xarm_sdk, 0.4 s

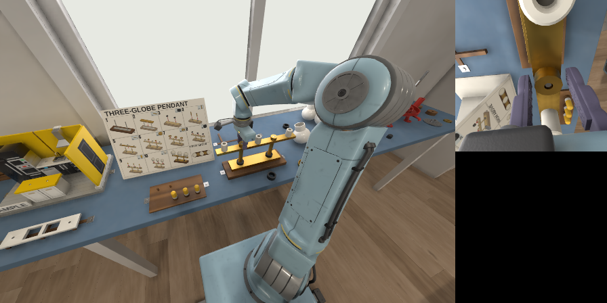R 472 -49 1019, 0 0 -100, -100 -8 0, 36. Base. Camera 18 158 1429, 69 -23 -69, -32 -95 0
arm.set_servo_cartesian([472.4, -48.9, 1018.8, -179.9, 0.2, -85.3])
arm.set_gripper_position(426)
base.move(0.0, 0.0, 0.0)

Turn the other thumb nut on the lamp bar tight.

arm.set_servo_cartesian([464.1, -35.3, 1018.9, -179.6, -0.1, -32.6])
